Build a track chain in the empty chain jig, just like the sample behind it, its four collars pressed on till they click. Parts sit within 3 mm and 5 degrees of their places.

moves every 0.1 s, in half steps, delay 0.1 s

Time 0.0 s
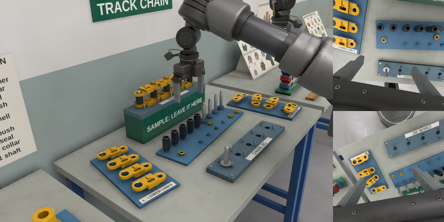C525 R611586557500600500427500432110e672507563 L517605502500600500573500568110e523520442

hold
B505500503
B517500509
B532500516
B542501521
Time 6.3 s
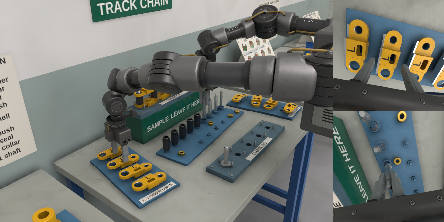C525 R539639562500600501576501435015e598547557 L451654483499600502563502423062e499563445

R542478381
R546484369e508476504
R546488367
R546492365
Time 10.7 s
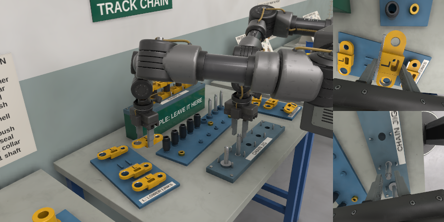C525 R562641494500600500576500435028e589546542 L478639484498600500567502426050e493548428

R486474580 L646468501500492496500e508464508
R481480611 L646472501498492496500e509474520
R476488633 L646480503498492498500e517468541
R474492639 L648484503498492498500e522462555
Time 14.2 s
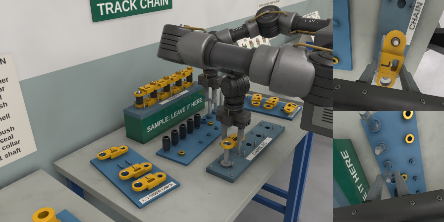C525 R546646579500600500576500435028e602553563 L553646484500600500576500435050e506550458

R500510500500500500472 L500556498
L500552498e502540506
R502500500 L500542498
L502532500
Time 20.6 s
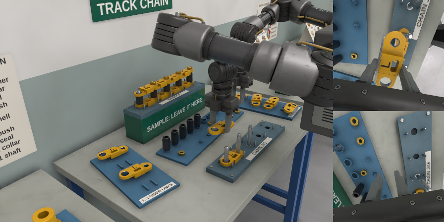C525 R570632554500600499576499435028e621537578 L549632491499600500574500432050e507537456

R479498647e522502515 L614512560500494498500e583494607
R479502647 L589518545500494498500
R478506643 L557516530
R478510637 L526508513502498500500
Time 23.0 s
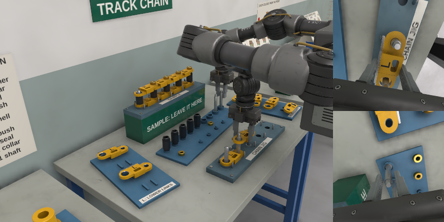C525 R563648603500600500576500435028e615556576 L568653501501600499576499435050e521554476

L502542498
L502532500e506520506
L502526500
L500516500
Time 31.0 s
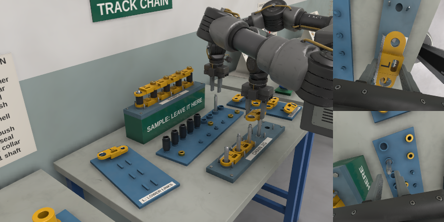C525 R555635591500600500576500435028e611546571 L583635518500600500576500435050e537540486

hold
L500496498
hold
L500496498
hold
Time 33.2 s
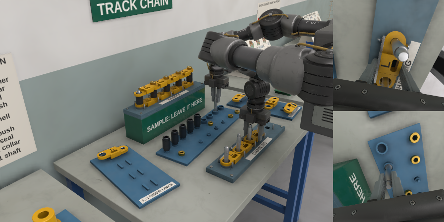C525 R555649591500600500576500435015e609555571 L583661518501600501576500435050e539560489

R500480498
R500462500
R502448498 L500500500
R510440490 L500496500
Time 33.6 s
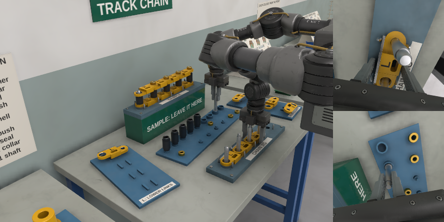C525 R555644591500600500576500435015e610551571 L583662518501600500576500435062e539561489

R535448469 L500482500
R562460446 L500462498
R588472423 L498426496
R603476409e590468553 L490396494
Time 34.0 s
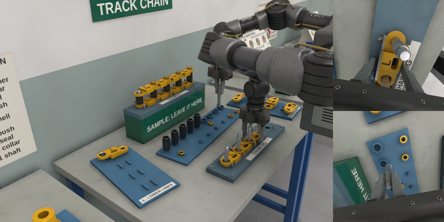C525 R562636584500600501576501435015e622543579 L582657518501600501576500435062e538556488

R611484399e583472543 L471376483
R613488395 L447378468
R611494395 L419394453500498500500e432408430
R611498397 L398416443
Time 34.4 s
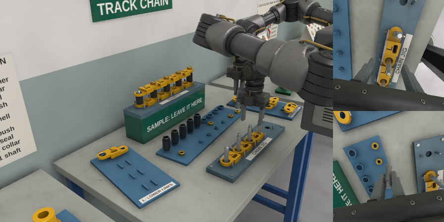C525 R583633566499600501576501435015e637539587 L576635514500600501576500435062e528538480

R607506403 L384440436
R599514411e514508506 L376460430498498500500
R572524434e498514502 L374478430
R545534459 L372488428498498500500
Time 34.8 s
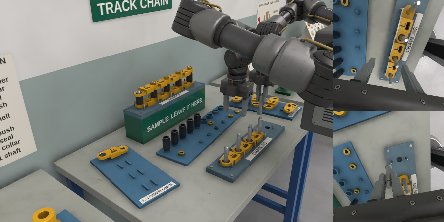C525 R602634549499600501576501435015e640540588 L554624502500600501577500436062e512530460

R521542481 L370498428498498500500
R506542492 L370506430e442504384
R500528498 L372510430500496502500e451506386
L374510430e459506387
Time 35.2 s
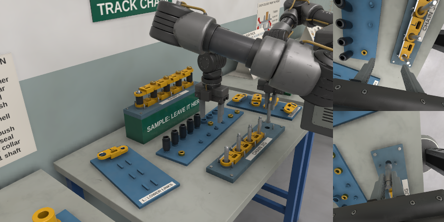C525 R606642545500600500576500435015e638546589 L529624489501600500578500437062e500531438

L374512428
L372514428500498500500
R500498500 L372516428
L372518428498496500500
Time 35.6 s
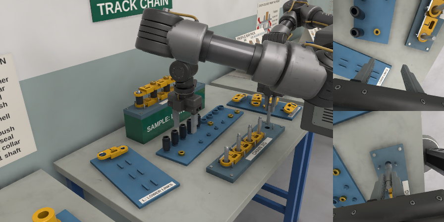C525 R606642545500600500576500435015e638547589 L505626476501600501579500439062e494534418

L374518430e492514434
L374518432500498502500e496510446
L374514432500498502500
L372512430
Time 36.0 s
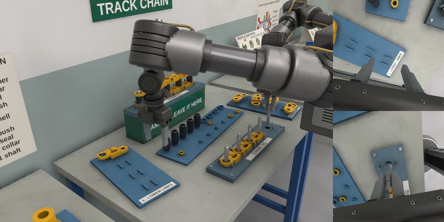C525 R606642545500600500576500435015e638547589 L481630462501600500580499440062e493537406

L370510430500498502500
L370508430500498502500
L378500436
L388496440500498502500
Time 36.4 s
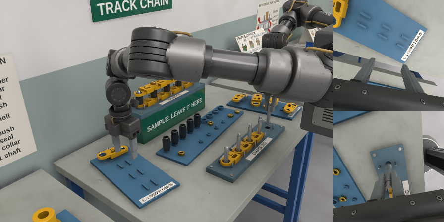C525 R606642545500600500576500435015e638547589 L460632451501600500580499441062e492540404

L413492455
L441494472500498504500
L470494489
L490498498
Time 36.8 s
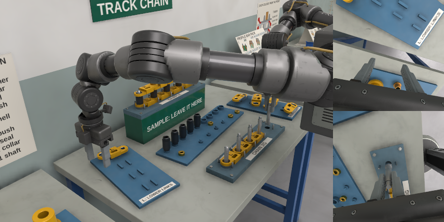C525 R606642545500600500576500435015e638547589 L441631441501600501581500442062e492543409

hold
hold
hold
hold
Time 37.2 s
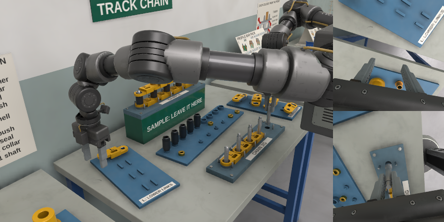C525 R606642545500600500576500435015e638547589 L441631441500600500581500442062e491543409

hold
L500500502
hold
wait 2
R502510500
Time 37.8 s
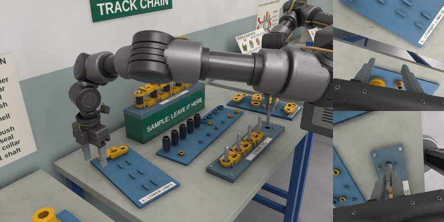C525 R606642545500600500576500435015e638547589 L441631441500600500581500442062e491543409

R502520502
R502526502
R500522502
R500520500500500502500
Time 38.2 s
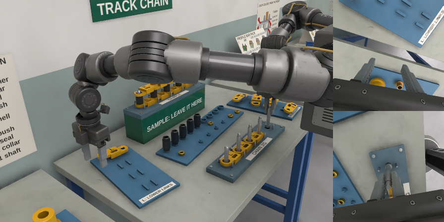C525 R606647545500600500576500435015e638550589 L441631441500600500581500442062e491543409

R500518498
R500514500
R500510500500500500513
hold
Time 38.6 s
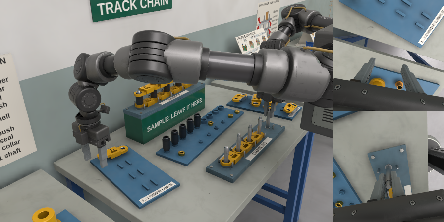C525 R606649545499600500576500435015e638553589 L441631441500600500581500442062e491543409

hold
hold
R500496500
R500484500
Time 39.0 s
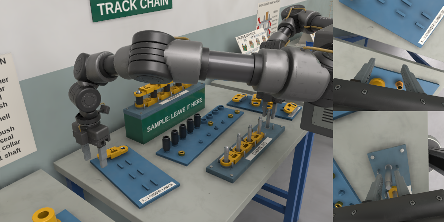C525 R606650545500600500576500435028e638553589 L441631441500600500581500442062e491543409

R500466500
R502446500
R498432498
R480438495500498500500e492442488
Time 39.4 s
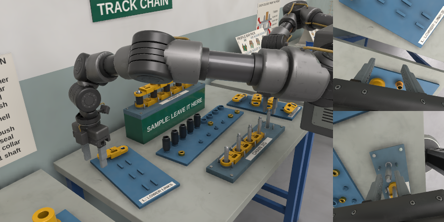C525 R606643545499600500576501435028e639549589 L441631441500600500581500442062e491543409

R456454489500496500516
R419474481500492498500
R389484475500488498500
R369492470500484500500
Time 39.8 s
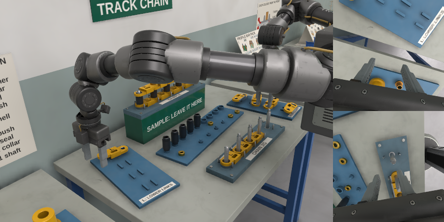C525 R593634542500600500579500439044e630540583 L441631441500600500581501442062e491543409

R365498468500484500500
R365504466500484502500e404502429
R365508466500486502500
R365510468500484502500
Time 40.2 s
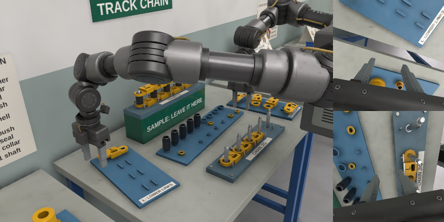C525 R567634536500600500585500448044e611540570 L441631441500600500581501442062e491543409

R365514468500484500500
R373518472502486502500
R385520472502488502500
R413516481502490502500
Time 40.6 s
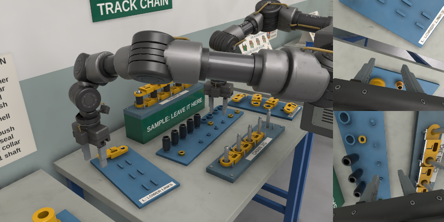C525 R543638530501600500590499456044e595545552 L440631441500600500581500442062e492543409

R442512488
R472508497
R490504500500498502500
hold
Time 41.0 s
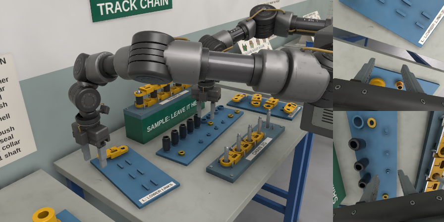C525 R535639528500600500591500458044e590547544 L441631441500600500581500442062e492543409

hold
hold
B501500496
B503500482
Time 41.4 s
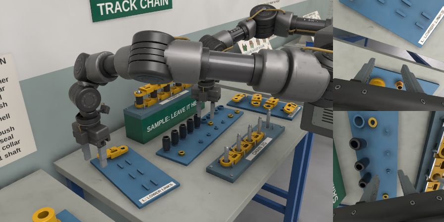C525 R535639529500600500591500459044e590547545 L441631441500600500581500442062e492543409

R502500502 B505500464
L502498508 B506500447
R504502510 L502498512 B507500439
B508500435
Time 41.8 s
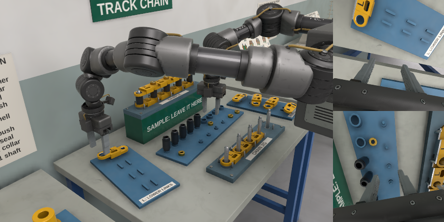C525 R546639544500600500585500447044e603547553 L440631471500600501572500431062e487543432

R504498500500502500500 B508500441
B506500452
L500500494 B504500470
hold
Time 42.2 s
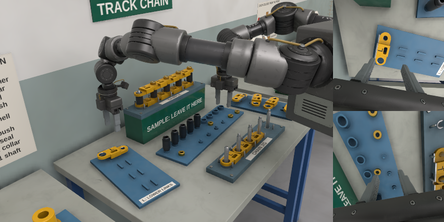C525 R560639559500600500576500435044e618547560 L445631501500600500562500422062e485543457

R496498494500498500500 L498498492
hold
R498500498
hold
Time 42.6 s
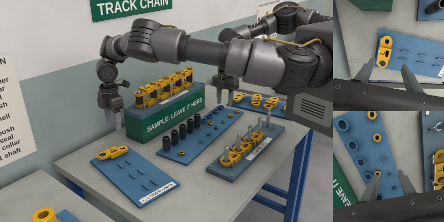C525 R560639559500600500576500435044e618547559 L445631500500600501562500422062e485543456

L502500502
hold
hold
hold
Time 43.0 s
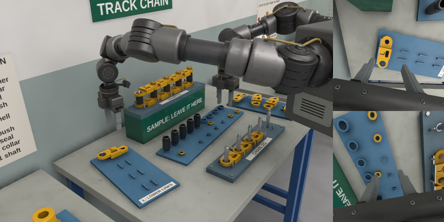C525 R560639559500600500576500435044e618547559 L445631501500600500562500421062e485543456

hold
hold
R512502512500498500518 L498510500
R523506525500496500500 L494526500
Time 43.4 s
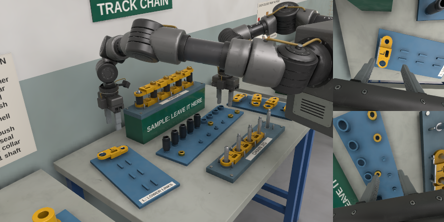C525 R560639559500600500577500436044e618547560 L445631501500600500562500422062e485543456

R544512549500492500500 L486554498e500548516
R562518570500488500500 L480576499e499570524
R579522591500486500500 L476590499e503582534
R587526599500486500500 L476588501
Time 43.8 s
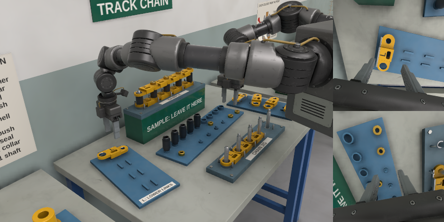C525 R571642571500600500581500441048e627547568 L441644500500600500562500422062e485555461

R591526601500484500500 L482568499
R593524601500484500500 L488544498
R591522601500484500500 L494520498
R591524599500484500500
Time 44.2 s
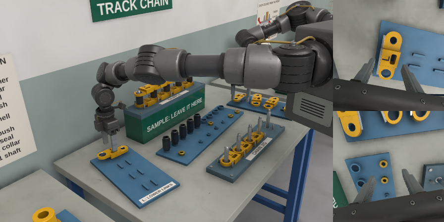C525 R586647588500600500586500449062e638548576 L439654500500600500562500421062e487563466

R589524599500484500500
R589526599500484498500
R585524595500484498500e551532524
R577522586500486500500e545534517
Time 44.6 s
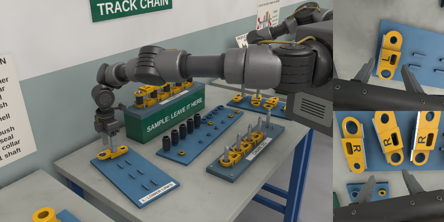C525 R605652609501600499591499460062e653553583 L438654500500600500562500421062e488564466

R558516564500490500500e532528513 L500500500
R539510543502494500500e520516509
R517504521
R508500508
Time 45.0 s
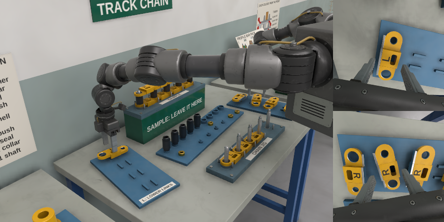C525 R614654619500600500593500464062e658557585 L439654500500600500562500421062e488564466

hold
hold
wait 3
L500500498
hold
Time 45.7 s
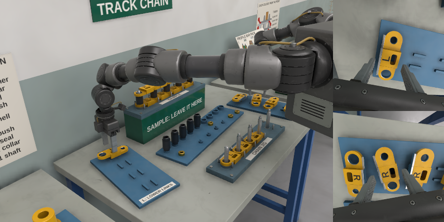C525 R614654619500600500593500464062e658557585 L438654500500600500562500422062e488564466

hold
hold
L500512500500498500500
L500526500500496502500
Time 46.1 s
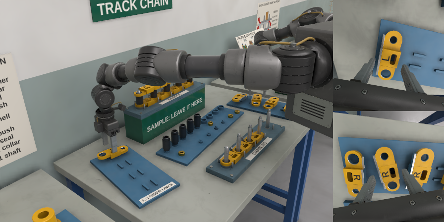C525 R614654619500600500593500464062e658557585 L438655500500600501562501422062e488564466

L500536500
L500534500
L500524500
L500514500500500500460
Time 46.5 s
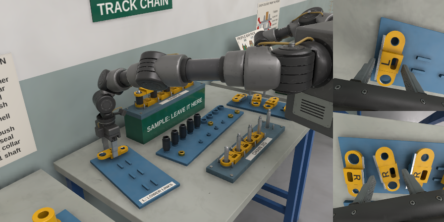C525 R614654619500600500593500464062e658557585 L438661500499600500563501423062e489569467

L500504500500500500460
L500500500500500500460
L500500500500500500460
L500498500500500500490
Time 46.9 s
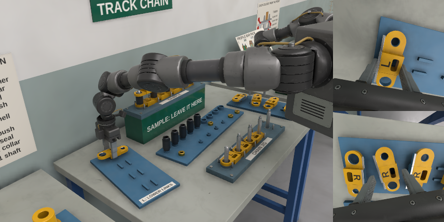C525 R614654619500600500593500464062e658557585 L438662500499600500563501423050e489570468

L502482500500500500490
L506464500500500500490
L530434507500498500500
L564410514
L599408521502498500500
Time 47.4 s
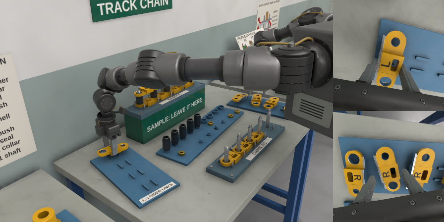C525 R613654619501600500593499464062e658557585 L441655501499600500564500423050e485560460

L623420526502496500500e482434435
L635440530500496498500
L639450534500496498500e498460484
L643462532500496498500e506464506
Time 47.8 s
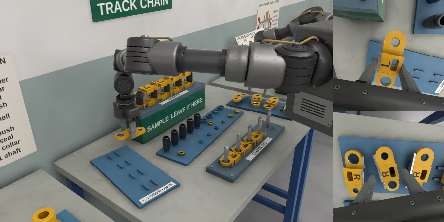C525 R614654619500600500593500464062e658556585 L464641506498600500566501425050e483550451

L645466533500496498500e509464518
L645468533500496496500e515458534
L647472533500494496500e520468551
L647476533e526474563
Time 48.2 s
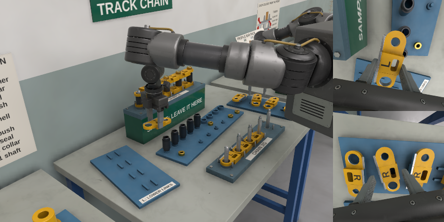C525 R614654619500600500593500464062e658556585 L490635512499600501568501426050e485543456

L649480535500496498500e532472571
L647480535500496498500e543466583
L649482533500494498500e549468588
L649484531e557482594
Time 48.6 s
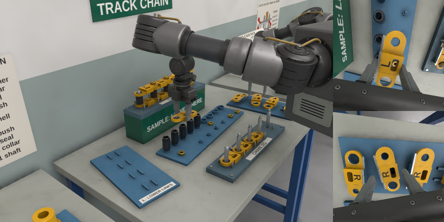C525 R613654619501600500593499464062e658557585 L517632518499600500570501429050e492538471

L649488533500496498500e565490598
L647492533498496498500e573496600
L645494533500494498500e583496599
L645496533500494498500e593500597
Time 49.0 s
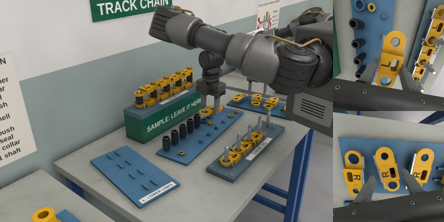C525 R614654619500600500593500464062e658557585 L545630524499600500572500431050e506537490

L645498533e601504593
L647502533500496498500e605508587
L645506531500496498500e616514582
L637510530502496500500e616516572
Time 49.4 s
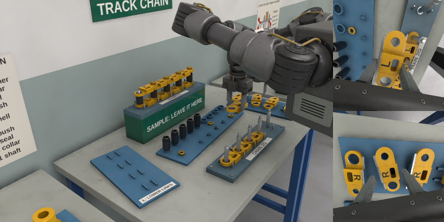C525 R614654619500600500593500464062e658557585 L573631530500600500575500433050e526538507

L627514528502496498500e610522559
L595516521e585520541
L562514512500498498500e555514524
L528508505e528506511
